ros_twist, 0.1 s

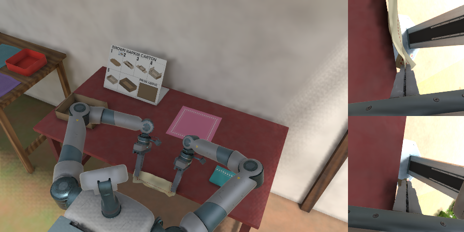R 421 -75 823, -61 6 -79, -79 -1 61, 2. L 420 136 823, -61 -8 -79, -79 -1 62, 2. Base. Camera -333 -410 2158, 65 30 -70, 43 -90 2

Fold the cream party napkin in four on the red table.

right_twist: {linear: {x: 0.086, y: 0.005, z: -0.007}, angular: {x: 0.00, y: 0.00, z: 0.00}}
right_gripper: {position: 0.005}
left_twist: {linear: {x: 0.087, y: 0.002, z: 0.006}, angular: {x: 0.00, y: 0.00, z: 0.00}}
left_gripper: {position: 0.000}
cmd_vel: {linear: {x: 0.000, y: 0.000}, angular: {z: 0.00}}
